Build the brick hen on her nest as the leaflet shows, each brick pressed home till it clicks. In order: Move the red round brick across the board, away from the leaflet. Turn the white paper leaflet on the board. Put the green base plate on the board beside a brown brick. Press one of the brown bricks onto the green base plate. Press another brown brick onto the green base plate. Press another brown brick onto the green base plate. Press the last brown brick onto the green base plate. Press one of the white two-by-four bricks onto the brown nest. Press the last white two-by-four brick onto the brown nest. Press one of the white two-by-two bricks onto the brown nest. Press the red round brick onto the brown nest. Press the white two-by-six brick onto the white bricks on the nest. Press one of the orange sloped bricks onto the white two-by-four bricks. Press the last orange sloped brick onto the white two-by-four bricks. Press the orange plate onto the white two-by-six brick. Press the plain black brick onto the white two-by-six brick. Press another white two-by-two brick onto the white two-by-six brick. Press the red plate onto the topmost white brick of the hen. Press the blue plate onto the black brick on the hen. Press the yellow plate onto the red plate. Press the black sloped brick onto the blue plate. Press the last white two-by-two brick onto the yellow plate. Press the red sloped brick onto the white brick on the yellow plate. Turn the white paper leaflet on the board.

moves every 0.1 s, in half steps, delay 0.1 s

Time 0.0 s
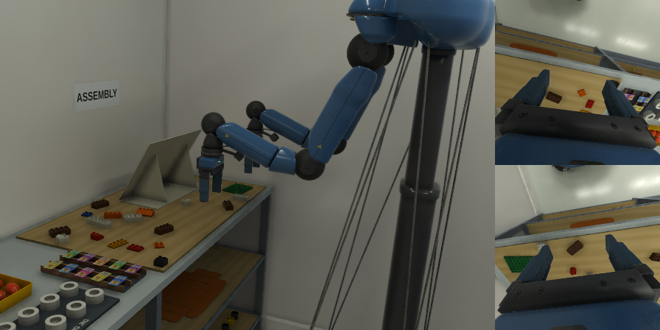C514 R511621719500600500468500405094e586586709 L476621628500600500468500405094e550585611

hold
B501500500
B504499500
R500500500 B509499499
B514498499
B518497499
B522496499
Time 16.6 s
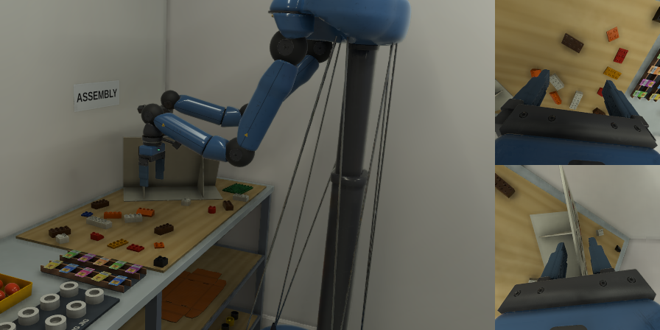C514 R405604755459583539480450584040e507570732 L423621659500600500466500406094e497585640

R518464484
R515470487
R509484492
hold
hold
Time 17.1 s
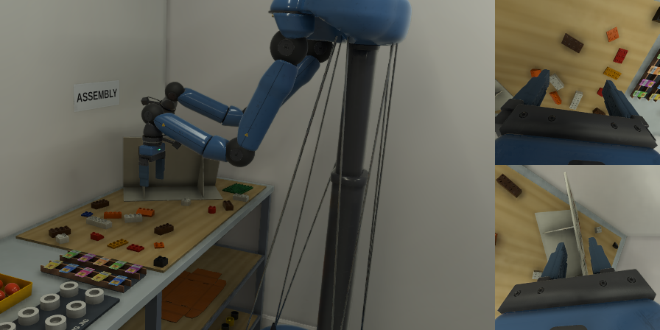C514 R408598752459582539480450584040e509571731 L423621659500600500466500406094e497585640

hold
hold
hold
R502492509494500500540
R504482523487498498540
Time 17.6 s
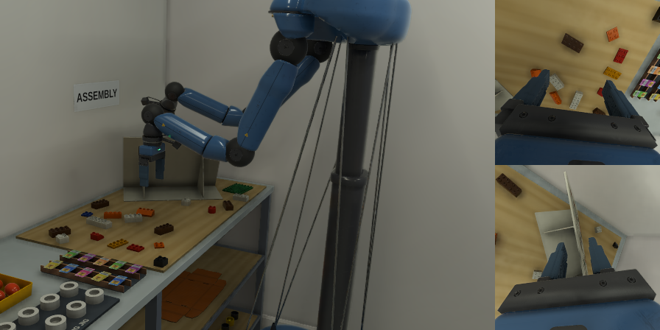C514 R408597753460584537479453586040e509571732 L423621659500600500466500406094e497585640

R507468544478498496540
R511458563468498494540
R513454572462496494536
R513454577462496494500
R512454580462496494500
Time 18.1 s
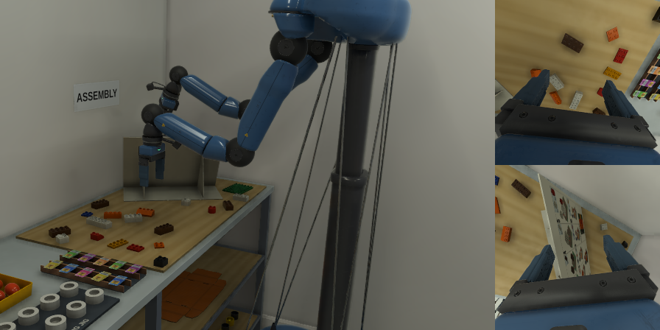C514 R411585772464593507475483595094e503564747 L423621659500600500466500406094e497585640

R512454580462496494500
R514454582464496492500
R514456582464496492500
R511456581462496494500
R511460579465498494500
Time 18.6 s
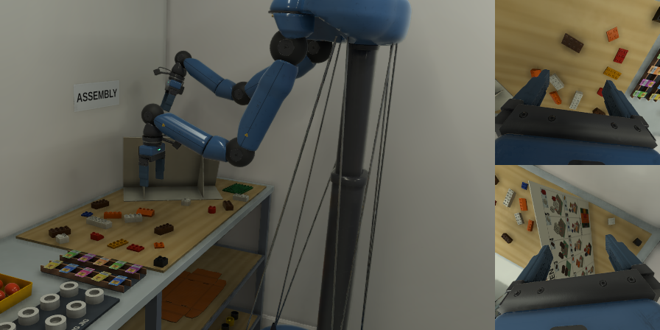C514 R414574792470592475471516594094e497546770 L423621659500600500466500406094e497585640

R509466564471498494500
R509474546478498496500
R507484526487498498500
R504492513494500500500
hold
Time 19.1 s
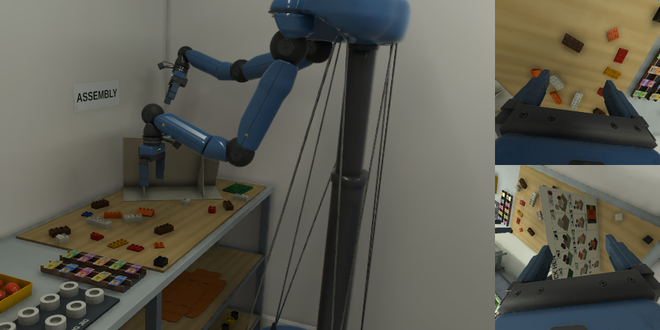C514 R415568804474587458470534589094e496528782 L423621659500600500466500406094e497585640

hold
R500500500
hold
R501500501500498500500
R507506499503492503500
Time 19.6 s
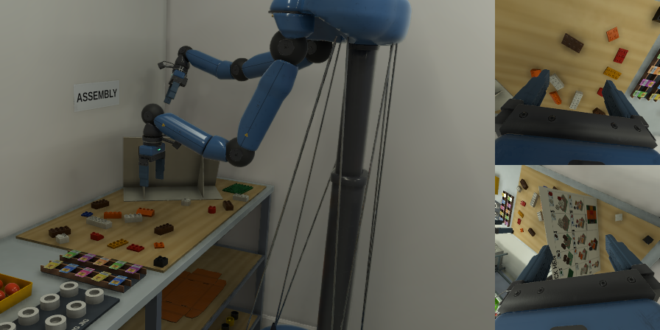C514 R415568804474587458470534589094e495527783 L423621659500600500466500406094e497585640

R516512499508482506500
R528522499515468514500
R537530499520456520500
R544538498521448521500
R547538498521444521500
